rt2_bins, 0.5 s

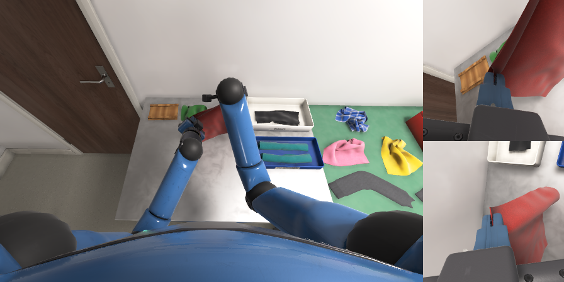R 608 -94 344, 62 -19 -76, -78 -29 -56, 2. L 563 80 252, 86 6 -50, -33 -67 -66, 2. Base. Head 0 60. Camera 97 0 896, 50 0 -87, 0 -100 0

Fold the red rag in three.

0 125 126 116 149 139 116 255 135 143 139 114 178 90 255 128 128 128 128 128
